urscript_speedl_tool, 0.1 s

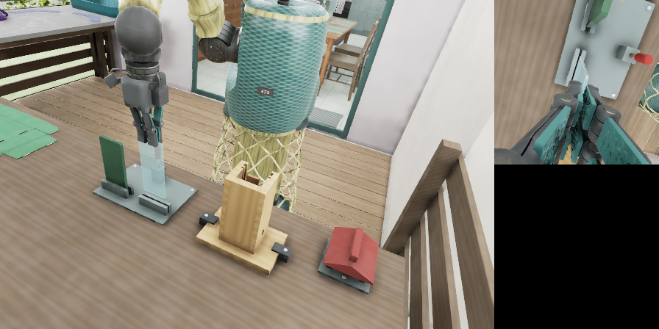R -181 378 629, 2 100 3, 42 -4 91, 2. Camera 1413, 7 56 82, 99 -12 0

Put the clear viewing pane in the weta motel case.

speedl(in_tool([-0.145, 0.029, -0.189, 0.07, -0.01, 0.00]), a=5)
rq_move(255)
